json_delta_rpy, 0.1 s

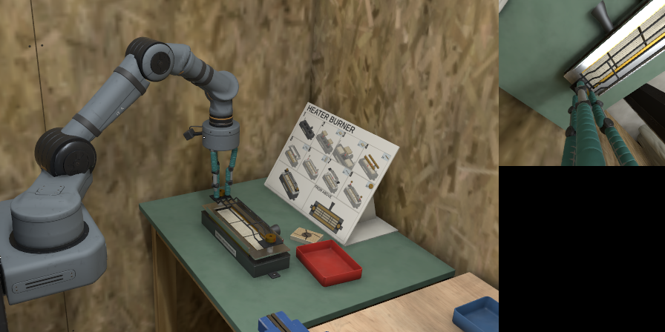R 561 228 100, 1 0 -100, 4 -100 0, 24. Base. Camera -110 -1090 826, 46 79 -40, 87 -49 3

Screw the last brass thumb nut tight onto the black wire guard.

{"arm": {"rotation": {"roll": 0.2, "pitch": 0.1, "yaw": -12.8}, "grip": 0.12}}
